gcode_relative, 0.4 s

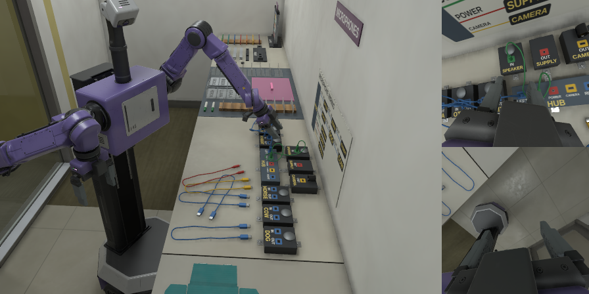R 346 -429 290, 0 0 -100, 0 -100 0, 94. L 562 384 151, 48 34 -81, 17 -94 -29, 48. Base. Camera 1071 -911 951, -44 71 -54, 85 53 0

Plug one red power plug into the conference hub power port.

T2 G91 G1 X-17.6 Y-38.5 Z-2.0 A14.6 B13.3 C-18.7 S49.5
